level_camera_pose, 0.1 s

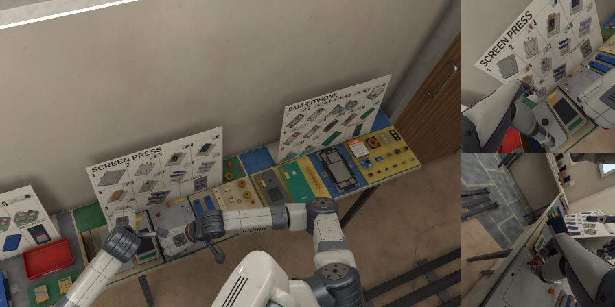R -79 1364 457, -23 93 30, -85 -4 -52, 1, tips 16 36 124, 16 58 125, 7 45 62, -10 43 56, -22 42 51. L -188 1232 454, 0 100 0, 24 0 -97, 96, tips 15 12 123, 21 -106 124, 4 -106 125, -13 -107 122, -28 -104 102. Base. Camera 1404, 7 86 51, 100 -8 0
R480841364477593530415496448001t500500500i500500500m500500500r500500500l500500500 L453808363500600500524500403096t500500500i500500500m500500500r500500500l500500500 B500500500

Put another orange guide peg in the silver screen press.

R480841364477593530415496448000t501511497i502489496
